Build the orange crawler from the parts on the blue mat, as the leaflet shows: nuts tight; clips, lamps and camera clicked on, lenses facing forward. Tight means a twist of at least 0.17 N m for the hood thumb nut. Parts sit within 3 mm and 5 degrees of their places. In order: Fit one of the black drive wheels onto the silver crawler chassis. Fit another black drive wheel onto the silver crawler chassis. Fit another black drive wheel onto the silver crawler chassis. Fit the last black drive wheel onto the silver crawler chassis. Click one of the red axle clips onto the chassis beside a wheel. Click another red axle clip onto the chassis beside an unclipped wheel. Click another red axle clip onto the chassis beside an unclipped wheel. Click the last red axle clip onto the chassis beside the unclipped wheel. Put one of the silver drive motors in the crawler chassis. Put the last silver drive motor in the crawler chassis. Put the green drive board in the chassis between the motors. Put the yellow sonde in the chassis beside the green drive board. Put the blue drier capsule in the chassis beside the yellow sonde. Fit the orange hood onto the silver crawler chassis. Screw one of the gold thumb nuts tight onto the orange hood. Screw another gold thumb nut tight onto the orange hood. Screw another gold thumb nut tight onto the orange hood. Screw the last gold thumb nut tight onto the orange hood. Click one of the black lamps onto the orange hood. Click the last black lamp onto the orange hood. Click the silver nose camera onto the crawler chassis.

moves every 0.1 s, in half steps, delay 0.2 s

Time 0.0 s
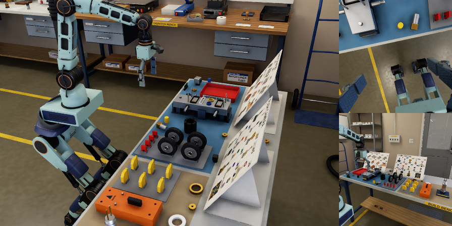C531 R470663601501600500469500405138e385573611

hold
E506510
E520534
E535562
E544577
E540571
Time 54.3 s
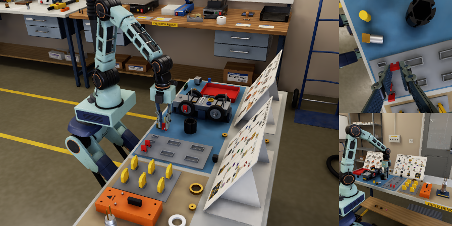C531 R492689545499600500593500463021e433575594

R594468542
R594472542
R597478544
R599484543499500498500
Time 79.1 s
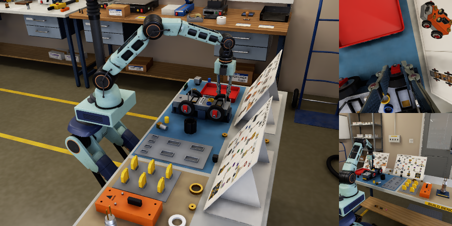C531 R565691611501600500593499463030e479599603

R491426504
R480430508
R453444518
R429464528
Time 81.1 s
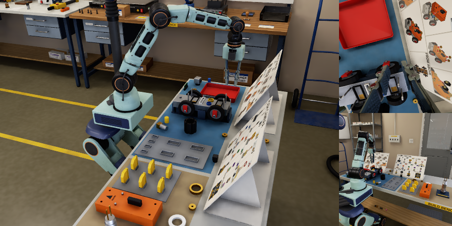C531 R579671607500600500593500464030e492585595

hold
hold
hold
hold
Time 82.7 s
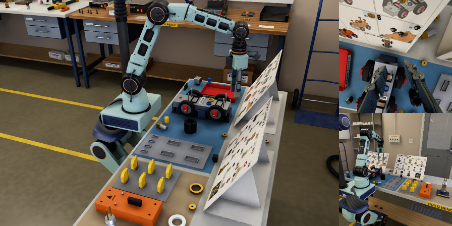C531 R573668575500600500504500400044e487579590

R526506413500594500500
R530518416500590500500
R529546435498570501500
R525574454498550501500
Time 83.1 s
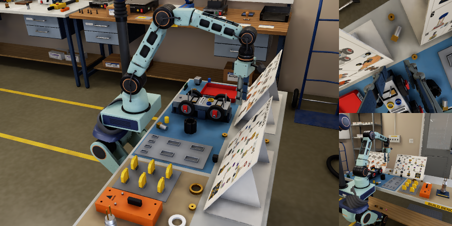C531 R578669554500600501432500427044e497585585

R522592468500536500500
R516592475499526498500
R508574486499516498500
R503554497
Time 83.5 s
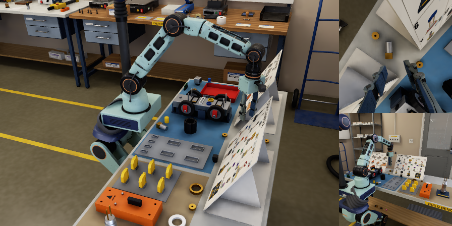C531 R583687546499600501413500451044e507592581

R502528499
hold
hold
hold
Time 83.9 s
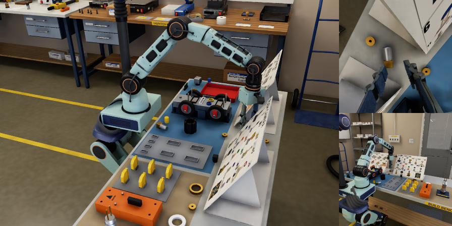C531 R583695545500600500411500454044e509594580

hold
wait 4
R512500493499500498500
R527502485
R528508485
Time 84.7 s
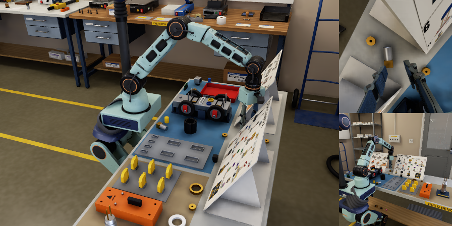C531 R584695545500600500412500453044e509594580

R524510491499502503500
R513504495
R506502498500500500500
hold
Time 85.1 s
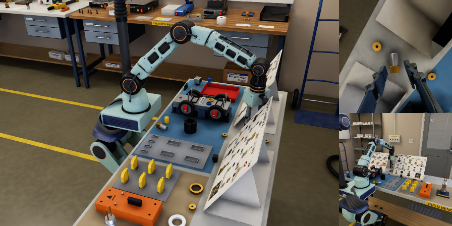C531 R589696543500600500411500454044e513598578

hold
R501520502500498500500
R501540502500496500500
R500548500500496500500
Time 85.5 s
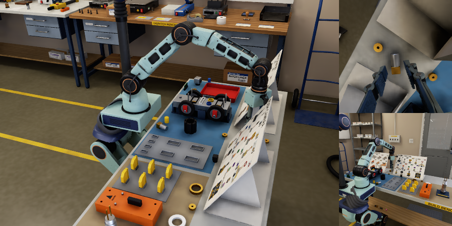C531 R590696542500600500411500454044e514599578

R500536500
R500520500
hold
hold
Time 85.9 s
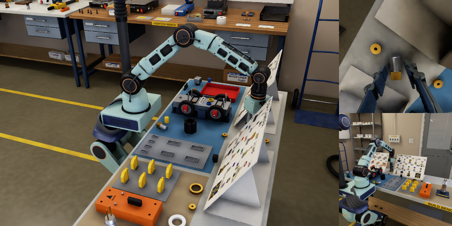C531 R590704543500600500412500452044e516601577

R498498501500500500460
R498500501500500500460
R500500500500500500460
R500500500500500500463
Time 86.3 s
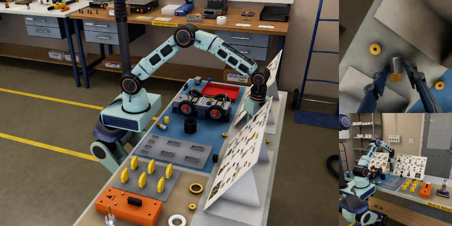C531 R589705543500600500412500452037e516601577

hold
hold
hold
hold
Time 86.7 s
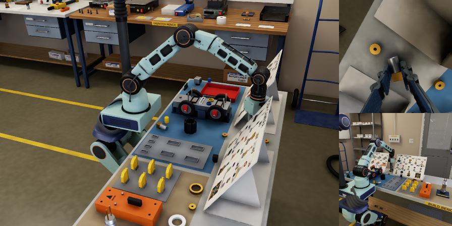C531 R589705543500600500412500452024e516601577

R500480500500502500500
R498458501
R494450502499502498500
R487458505499502498500
R475472512
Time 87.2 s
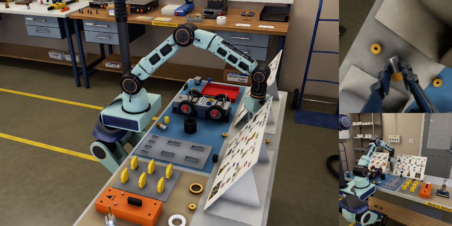C531 R589701543500600500412500453024e515600578

R468484517501500502500
R479494512
R493500505
hold
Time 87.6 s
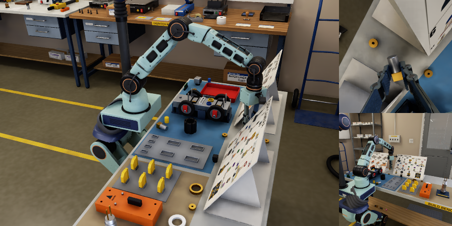C531 R584695545501600500412500453024e508594581

hold
R494470511500484500500
R486440525500464500500
R478416536500450500500
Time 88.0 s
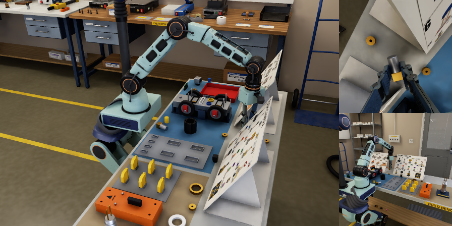C531 R583694546500600500412500452024e508593581

R473416542500438500500
R469432553501422502500
R464456561501410502500
R463474566501402502500
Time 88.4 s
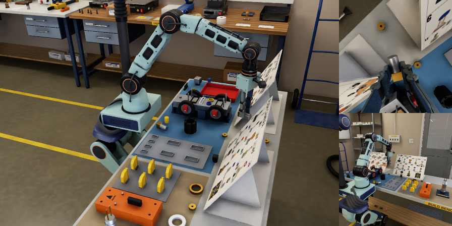C531 R579679553501600500434500425024e499587583

R462482568501400502500
R462486568501400502500
R462486568500400500500
R461484566501402502500
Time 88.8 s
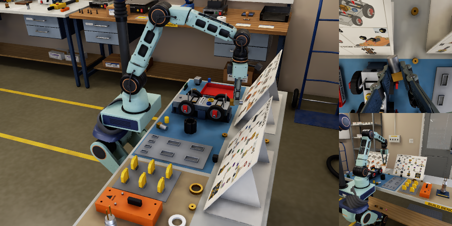C531 R571672567500600499499499400024e488580587

R461486566501402502500
R461486566501402502500
R462490564503408501500
R477522541503440501500
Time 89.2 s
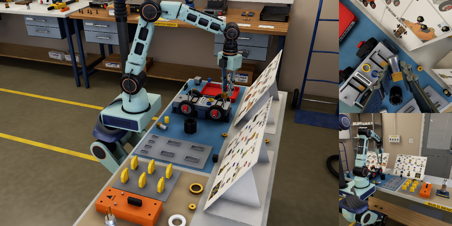C531 R563669581500600499567499426024e478576591

R493558516500474500500
R501568502
R500552500
R500528500
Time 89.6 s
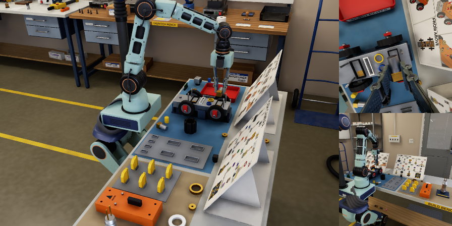C531 R557674590500600499593499464024e474575593

hold
hold
hold
R498510501
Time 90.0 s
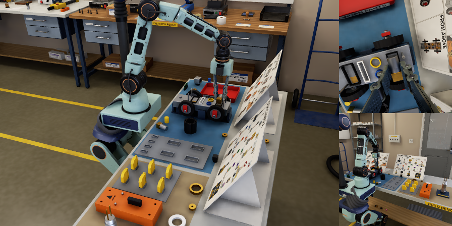C531 R558682590501600499593499464024e477575592

R498520501503502501500
R498524501
R500520500
R500512500
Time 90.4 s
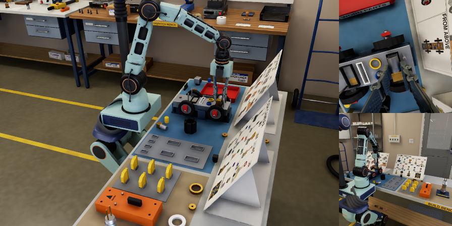C531 R557685591500600500593500463024e478576592

hold
hold
R500504500500500500510
R500504500500500500508
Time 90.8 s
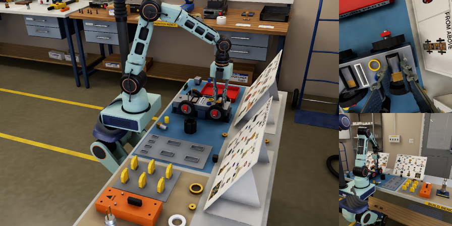C531 R557686591500600500593500463024e479576592

hold
hold
hold
hold
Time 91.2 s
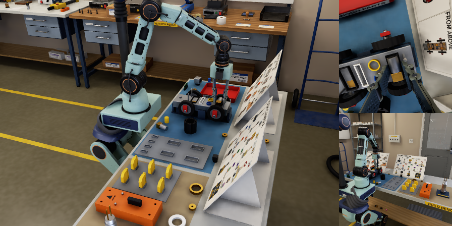C531 R557687591500600500593500463033e479576592

R500474500
R500446500
R497430499
R499426498
R500436500
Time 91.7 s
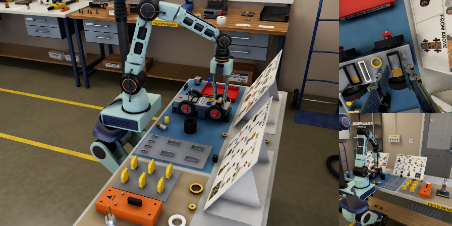C531 R557677591501600500593500463032e475575593

R500454500
R500476500
hold
hold
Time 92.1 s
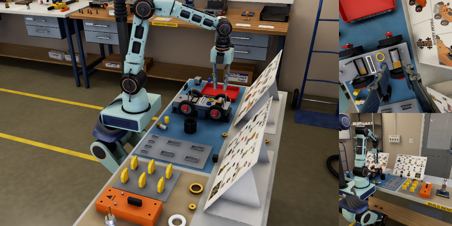C531 R557667590501600500593499463032e472574594

hold
B499500500
B492502500
B480505500
B466508499
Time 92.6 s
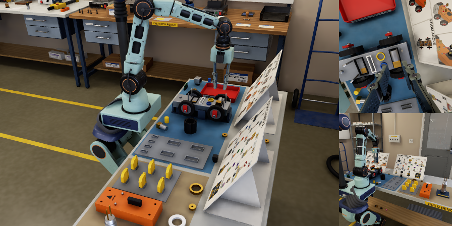C531 R556667591500600500593500463032e471574594

B454511499
B446513499
B442514499
B441514498
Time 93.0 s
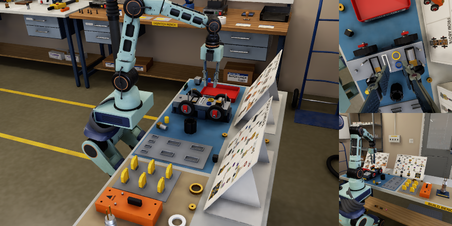C531 R541667601500600500593500463032e456574605

B445513498
B452512499
B462510499
B475506499
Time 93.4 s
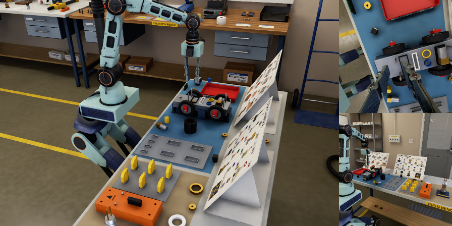C531 R520667615500600500593500462032e435574619

B488502500
hold
hold
hold
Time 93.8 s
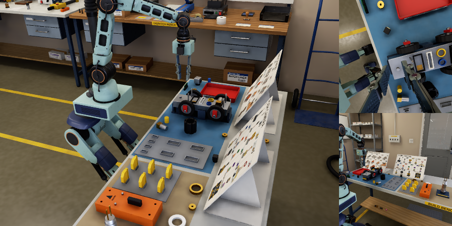C531 R514667619500600500593500462032e429574623

hold
hold
R487512477500524500503
R474526455500550500504
R464536437500568500500
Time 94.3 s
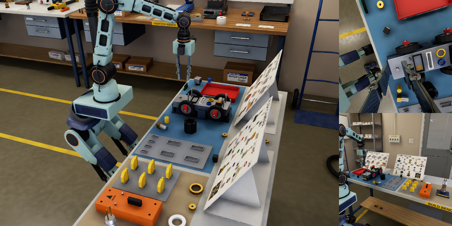C531 R514667618500600500592500460032e429574622

R461542429500576500500
R457544424500582500500
R457542424498582501504
R457542424498582501500
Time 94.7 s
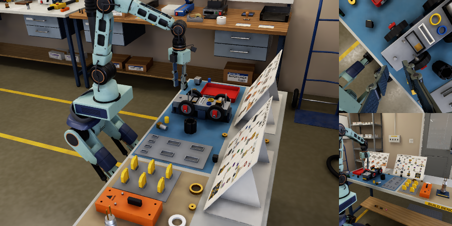C531 R506675604500600501559500419036e426573621

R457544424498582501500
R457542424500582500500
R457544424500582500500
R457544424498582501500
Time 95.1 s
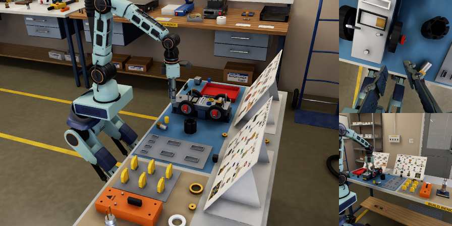C531 R497685587500600500501500400040e426574618

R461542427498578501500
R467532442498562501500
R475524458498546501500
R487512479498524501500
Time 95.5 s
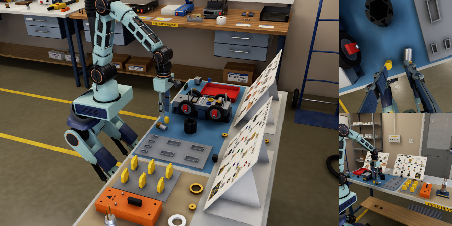C531 R488694571500600501445501417040e429575614

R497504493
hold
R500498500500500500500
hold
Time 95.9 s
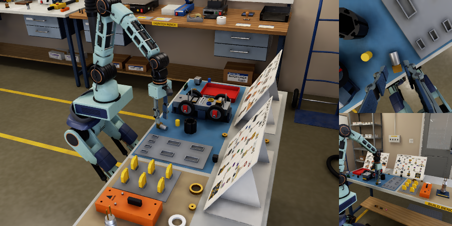C531 R486696567500600500432500426040e430575613

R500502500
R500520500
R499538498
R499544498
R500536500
